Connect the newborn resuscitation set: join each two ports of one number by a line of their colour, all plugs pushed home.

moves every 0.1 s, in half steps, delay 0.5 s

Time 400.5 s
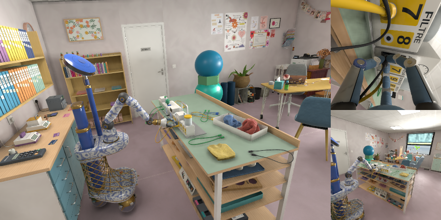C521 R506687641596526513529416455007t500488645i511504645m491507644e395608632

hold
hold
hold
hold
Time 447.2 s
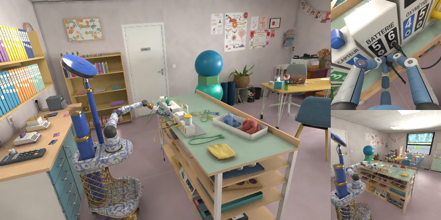C521 R482687705583555490451564440007t500492644i513505646m488506646e354665683

R510498500521500505500
R510498500521498503500
R508500501512498502500m509497495
Rm508495496
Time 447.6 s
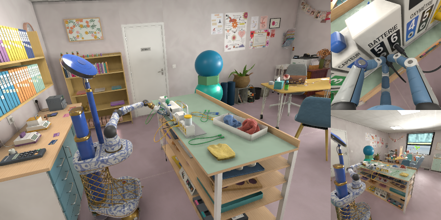C521 R485687706583555490451564441007t500492644i513505646m488506646e356665683

R506502501502500500500
hold
hold
Rm509496496
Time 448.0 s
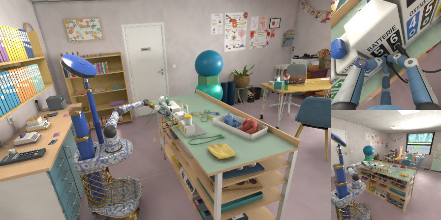C521 R486687706581558498449570450007t500493643i512505646m488507646e357660682

hold
hold
hold
hold
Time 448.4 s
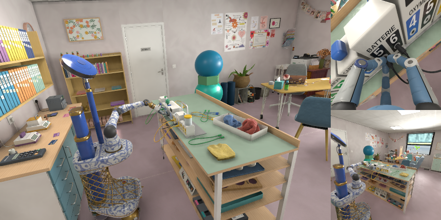C521 R486687706581558499449571451006t500493643i512505645m488507645e357659682

hold
hold
hold
R504500499i493498497m508497497
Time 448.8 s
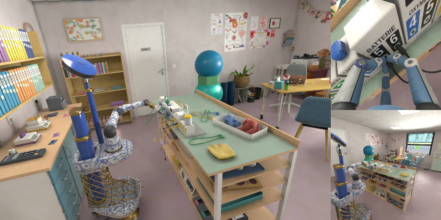C521 R486687706581558499449571451006t500493643i512505645m488507645e357659682

R502502498501498496500i497499499m503499499
R500502498503498491500i501500500m499500500
R500504498504498489500t500498500i501501500m499501500
R496508499504498485500t500497500i501501500m499501500
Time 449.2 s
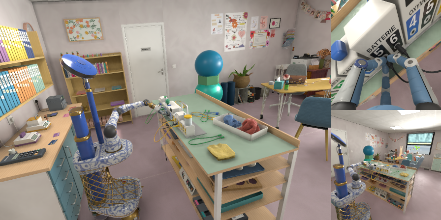C521 R486687706581558499449571451006t500493643i512505645m488507645e357659682

R491508495505496483500t500497500i502501500m498501500
R491510493506496485500t500493501i505503500m496503500
R490510491504498487500t500491502i505504500
R493506495501500492500t500492503i503504501
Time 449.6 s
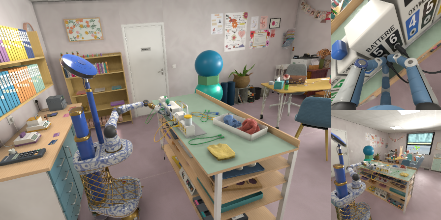C521 R486687706583556501451573452008t500493643i513505646m487507646e355660682

Rt500494502
R500500500500500500500
R500500500
Ri501501501
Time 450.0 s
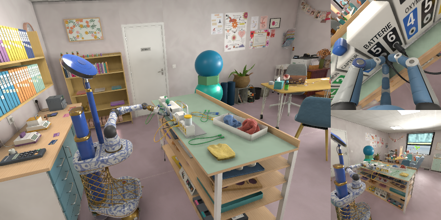C521 R485688705589546504461579453014t500489643i515506645m484509646e349663682

hold
Rt500499500
Ri500501500
hold
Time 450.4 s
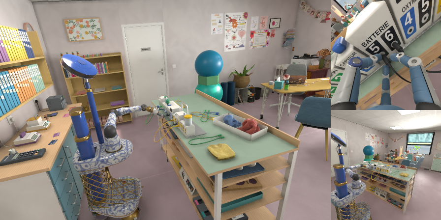C521 R484689704590543505464581454025t500480646i518510646m482510646e347664682

hold
Ri500502500
hold
hold
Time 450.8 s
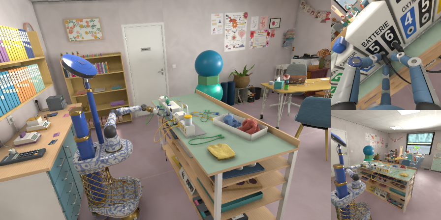C521 R484689704590543505464581454026t500479646i519510647m482510646e347664682

hold
R500504500504500489500
R502508500507498479500
R502508498508498476500
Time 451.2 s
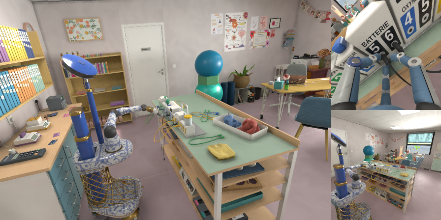C521 R484689704590543505464581454026t500479646i518510647m482510646e347664682

R502508498507500481500
R502506500504500487500
hold
hold
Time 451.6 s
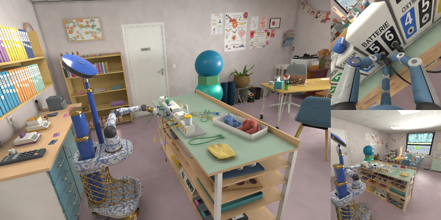C521 R484689704591542505465581454026t500479646i518511647m482510646e346666682

Rt500502501i497500500m501499501
Rt500504501i495498500m503498501
Rt500505500m504498500
Rt500506500i496498500m505497500
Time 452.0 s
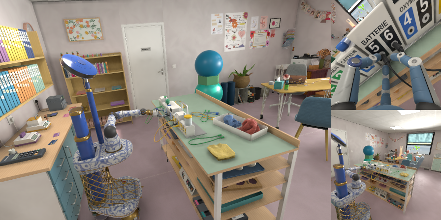C521 R485690704596527507479588457026t500479646i519510647m482510646e343672682

Rt500506500i495497500m505497500
Rt500500499m505497500
Rt500501499i499499499
Rt500512494i487493492m513493492
